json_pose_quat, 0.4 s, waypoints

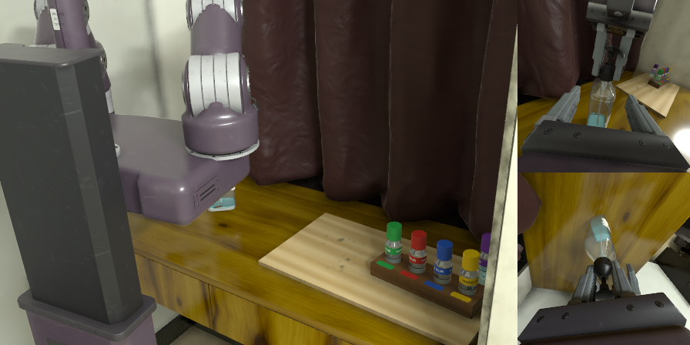R 456 100 197, -12 26 -96, -92 -40 1, 30. L 429 143 166, 52 -84 -14, -85 -52 0, 81. Base. Camera -734 -704 770, 79 44 -42, 46 -88 -6
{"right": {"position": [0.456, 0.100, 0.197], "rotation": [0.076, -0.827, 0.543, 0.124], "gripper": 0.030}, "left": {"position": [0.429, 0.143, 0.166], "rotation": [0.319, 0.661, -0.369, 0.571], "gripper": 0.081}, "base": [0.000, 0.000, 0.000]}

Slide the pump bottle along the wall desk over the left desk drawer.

{"right": {"position": [0.498, 0.065, 0.201], "rotation": [0.095, -0.735, 0.663, 0.108], "gripper": 0.024}, "left": {"position": [0.420, 0.156, 0.206], "rotation": [0.321, 0.660, -0.370, 0.570]}}
